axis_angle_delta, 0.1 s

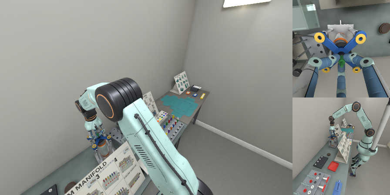R 553 47 246, 0 0 -100, 56 83 0, 9, tips 0 -12 146, 11 7 146, -11 6 146. Base. Camera 30 143 804, 57 -63 -53, -74 -67 0

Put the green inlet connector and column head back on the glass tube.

position: -0.3 -0.2 -1.1; gripper: 0.0; thumb: 0.0 1.6 -0.9; index: -2.1 -1.2 -1.4; middle: 1.9 -0.9 -1.1
base: 0.0 0.0 0.0
